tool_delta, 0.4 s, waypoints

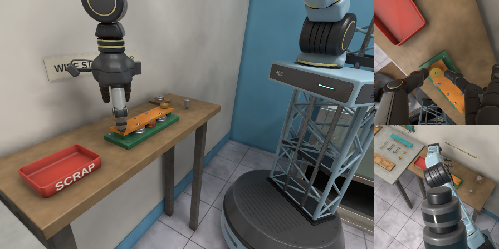R -176 234 508, -1 100 4, -36 -4 93, 36, tips 0 -31 176, 30 125 157, 0 28 178, -30 124 158. Camera 307, 2 43 90, 100 -4 0

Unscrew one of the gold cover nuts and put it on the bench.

R500500502500497594499t500501500i500501500m500499500r500501499
